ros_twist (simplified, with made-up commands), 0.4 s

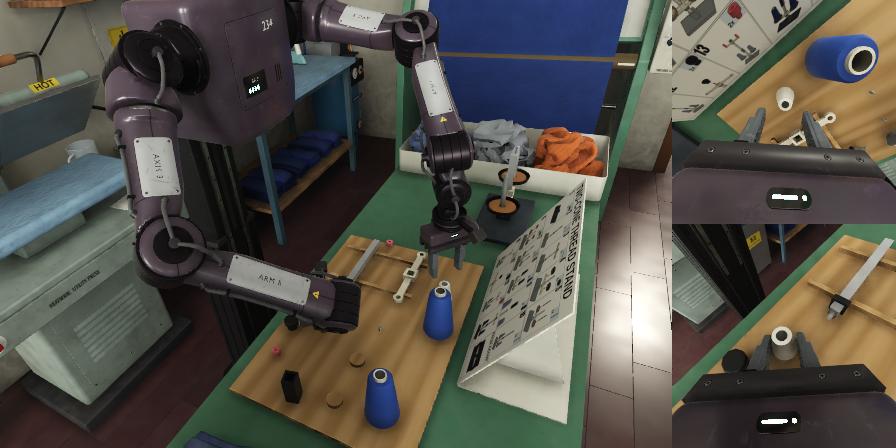R 268 -119 32, -53 54 -65, 73 68 -3, 35. L 517 41 105, 0 0 -100, -67 -74 0, 52. Base. Camera 697 -696 756, -43 70 -57, 88 47 -9

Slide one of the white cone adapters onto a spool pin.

right_twist: {linear: {x: 0.001, y: -0.001, z: -0.001}, angular: {x: 0.00, y: 0.00, z: 0.00}}
right_gripper: {position: 0.052}
left_twist: {linear: {x: 0.000, y: 0.000, z: 0.000}, angular: {x: 0.00, y: 0.00, z: 0.00}}
left_gripper: {position: 0.052}
cmd_vel: {linear: {x: 0.000, y: 0.000}, angular: {z: 0.000}}
